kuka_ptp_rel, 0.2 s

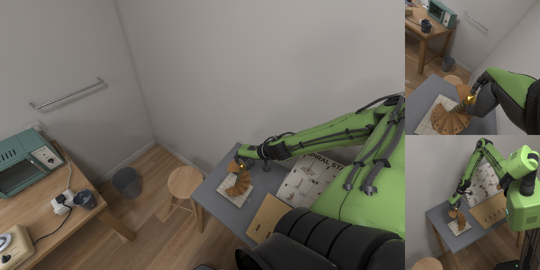R joints -52 100 109 -8 86, 397 -394 242, 1 0 -100, 95 31 1, 16, tips 13 25 124, 18 68 125, 7 45 69, -11 42 62. Torso joints 903. Base. Head -29 46. Camera 121 -39 859, 61 -33 -72, -48 -88 0

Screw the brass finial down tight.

PTP_REL {A1 0.02, A2 -0.10, A3 0.06, A4 -0.06, A5 -0.10}
GRIP(8.8)
SET_thumb({thumb_x -8.9, thumb_y 5.5, thumb_z 0.2})
SET_index({index_x 8.5, index_y -5.5, index_z 0.1})
